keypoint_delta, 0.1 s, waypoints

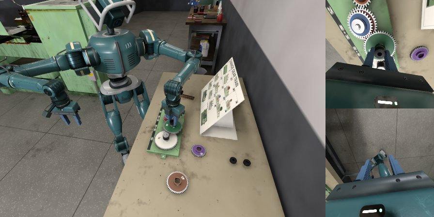R -469 576 565, 0 100 0, -100 0 9, 50. L 34 604 585, 0 100 0, 73 0 -68, 28. Base. Camera 687, -2 66 75, 100 3 0

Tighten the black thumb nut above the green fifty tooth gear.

R500500500 L497500500472499513530499485 B500500500
